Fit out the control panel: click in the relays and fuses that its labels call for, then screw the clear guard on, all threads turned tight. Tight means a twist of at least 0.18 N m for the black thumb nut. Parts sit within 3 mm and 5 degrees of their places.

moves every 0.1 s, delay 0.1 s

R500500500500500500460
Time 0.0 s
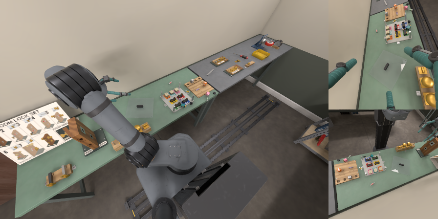C556 R430633371543569558588482457128e441553299

R509504503498500500460
R522509507495500500460
R534515512493499500460
R542520515491499500460
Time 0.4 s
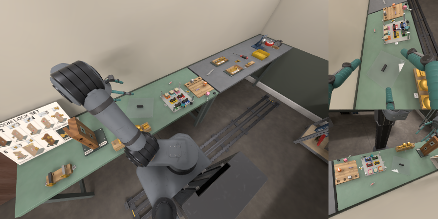C556 R436635373543572555588479458109e443552301

R545523515490499500460
R545524515490499500460
R545525515491499500460
R544526515491499500468
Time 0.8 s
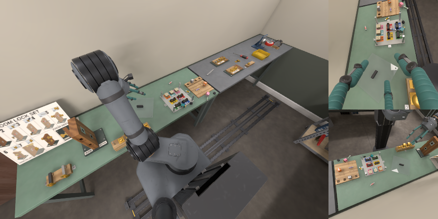C556 R456646380542579545589473463073e452550310

R544527514490499500500
R544527514490500500500
R543527515491500500500
R543527515491499500500
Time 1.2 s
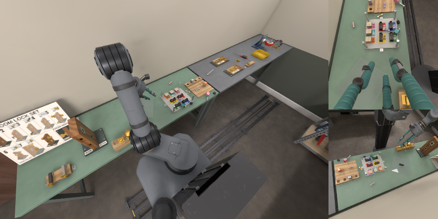C556 R475658386542585533589468468045e460552324

R543527515491499500500
R543527515491499500500e523515535
R543527515491499500500
R544527514491499500500
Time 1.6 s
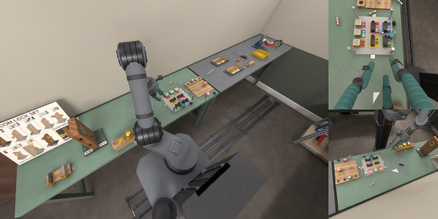C556 R495670393542588521590464475045e469557340

R544527515492498500500
R543527515492498500500
R542528514492499500500
R541529514492499500500
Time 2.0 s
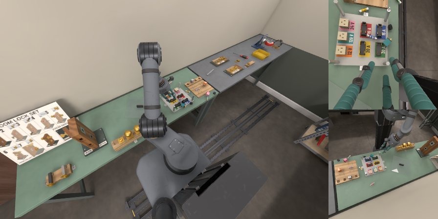C556 R514682399542590509590460482045e482566357

R541530514492499500500
R541531514492499500500
R535530511494499500500
R526526507496499500500
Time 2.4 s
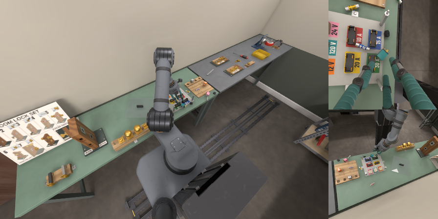C556 R532696405542591497590458488045e496579373

R514517504
R504506502500500500500
R500500500
R500499500
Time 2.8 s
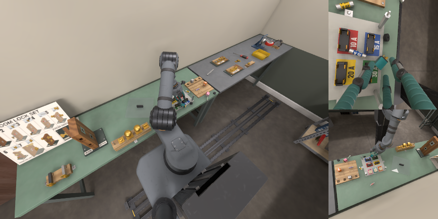C556 R538702406542591494590458490045e503586378

hold
R503506500
R508515500501499499500
R511520500
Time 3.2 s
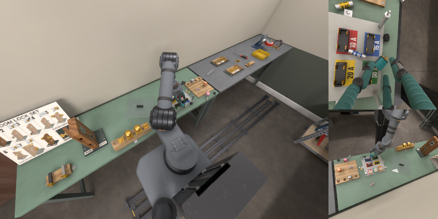C556 R539704406542591495590458490045e503587378

R509519499
R507515499
R506511500
R503507500501500500500
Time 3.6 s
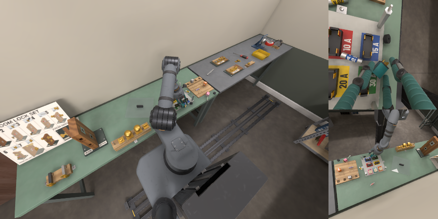C556 R543712406543590496590457490045e506594380

R501503500501500500460
R500501500500499500460
R500500500500500500460
R500500500500500500460
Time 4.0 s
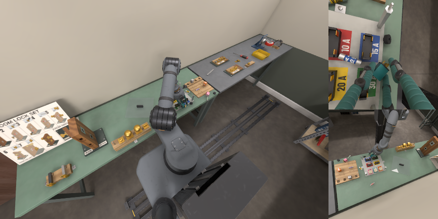C556 R543713406543590496590457490036e507595380

hold
hold
hold
hold
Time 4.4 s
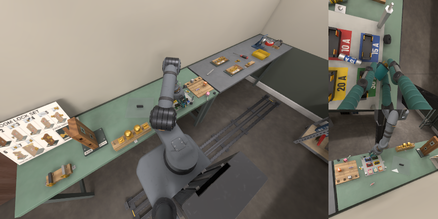C556 R543713406543590496590457490033e507595380

R500498500
R500495500
R500492500
R500491500
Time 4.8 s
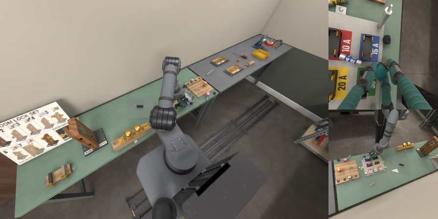C556 R543712406543590496590457490033e507594380

R500494500e498497496
hold
hold
hold
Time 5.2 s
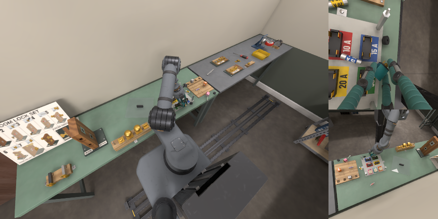C556 R543710406543590496590457490033e506592379

R500490494500499500500
R499480485500496500500
R492478474500492500500
R483482465499488500500
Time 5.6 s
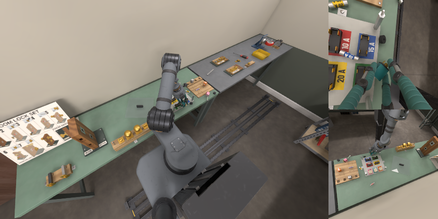C556 R543704402543590499590457494033e506587376

R474490464499486500500
R468497465499484499500
R465502468499483499500
R463505471499484500500
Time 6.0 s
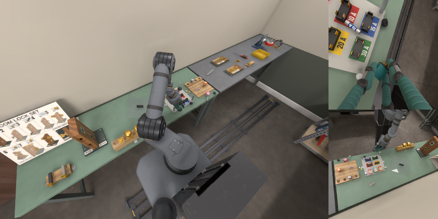C556 R531701386542590508589457515033e497579363

R462512478499486500500
R463519486499487500500
R472522494499491500500
R483521500500495500500
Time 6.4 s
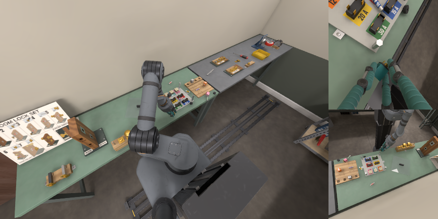C556 R515707378540590516584457534033e485582352

R493513501
hold
hold
Re499500495
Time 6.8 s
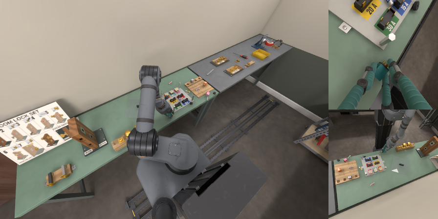C556 R512711378539590517583457536033e481587352

hold
R500501500
R500503501
R500504501
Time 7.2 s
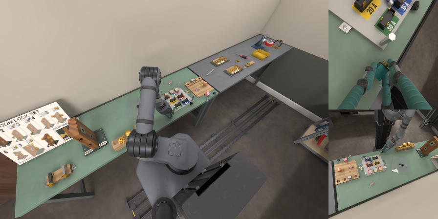C556 R512712378539590517583457536033e481588351

R500505500
R500505500
R500504500
R500504500
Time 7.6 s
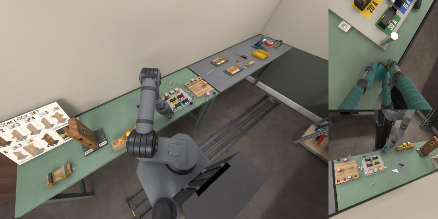C556 R512714379539590517583457536033e481590351

R500505500
R500505500500499500500
R500504500
R500500500500500500500
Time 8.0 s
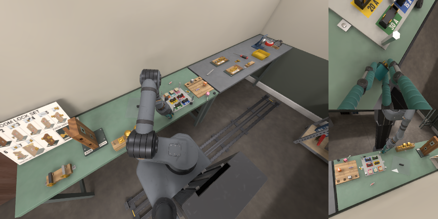C556 R512716379539590518583457536033e481592351

hold
hold
hold
hold
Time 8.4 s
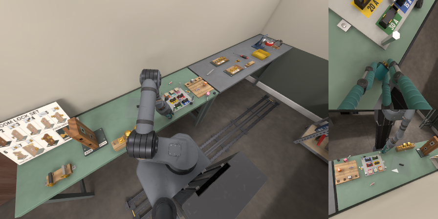C556 R512715379539590518583457536033e481592351

hold
R500500500499500500510
R500500500500500500508
R500500500
R500500499500500500500
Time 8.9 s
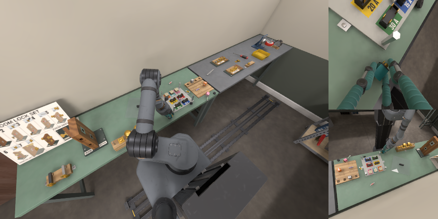C556 R512716378539590518583457536037e481592351

hold
hold
R498489499
R496477498
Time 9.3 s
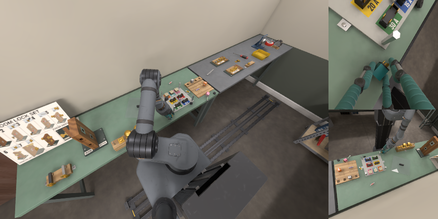C556 R512716378539590518583457536041e481592351

R497467499
R499461499
R499459500
R500460500
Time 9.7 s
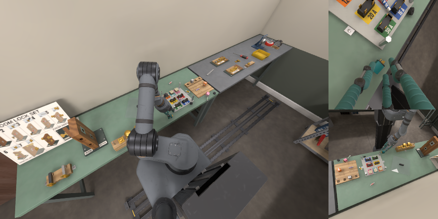C556 R510702378539590518583457536041e480579348

R501467500
R501476500
R500488500
R500497500
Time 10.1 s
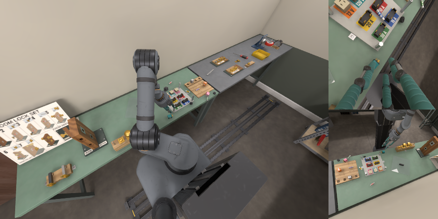C556 R510687378539590518583457536041e480565345

R500500500
hold
hold
B500494500
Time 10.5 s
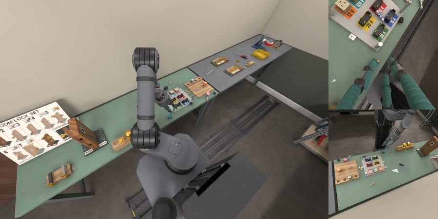C556 R510686378539590518583457536041e480564345

B500485500
B500474500
B500464500
B500455500
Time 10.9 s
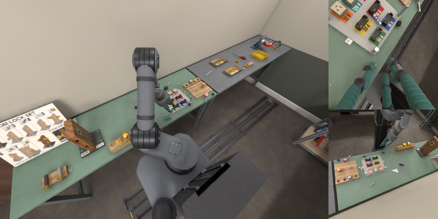C556 R510686378539590518583457536041e479564344

B500447501
B500442501
B500438500
B500435500
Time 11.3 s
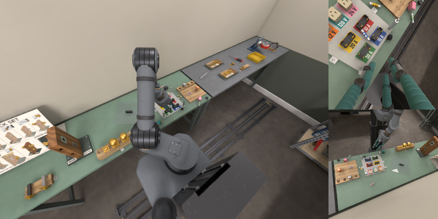C556 R510686378539590518583457536041e477564343

B500434501
B500435501
B500438500
B499443500
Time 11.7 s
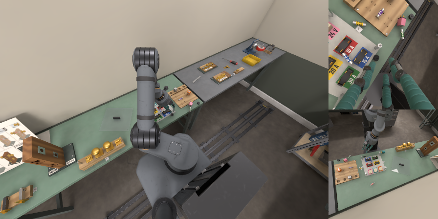C556 R510686378539590517583457536041e477564343

B499449500
B500457500
B500465500
B500475501
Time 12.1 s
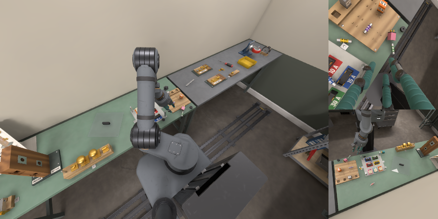C556 R510686378539590517583457537041e478564343

B500485501
hold
hold
R490497487501500498505 B500500500
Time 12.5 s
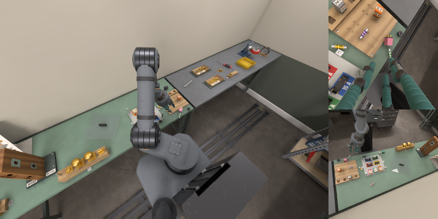C556 R510686378539590517583457536041e480564345

R482494475502500496500
R473494467503500494500
R466497463503500493500
R461502463503501492500
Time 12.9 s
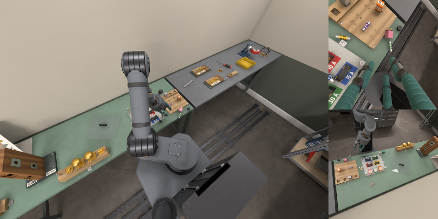C556 R501684367544587521580451535046e471563337

R459505467503501492500
R458508469502500492500
R458510471502500492500
R457511472503500492500
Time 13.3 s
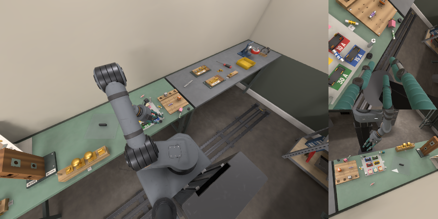C556 R482687352554580524574440532046e450569326

R456511473503500493500
R456511473503500494500e456526467
R457511472503500493500e460527464
R457512473503500493500e463528466
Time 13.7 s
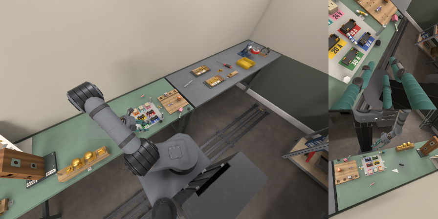C556 R463692340563572528566431528046e428579313

R456513475502500494500e467532469
R455514477502500494500e471535471
R455517478503500494500e474540473
R455520484503500494500e480546479
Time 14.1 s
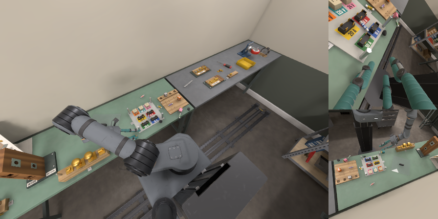C556 R443698328571563531558422525046e412594298

R457522490502500495500e486553485
R468523496501501497500
R480521501501500498500
R491513504
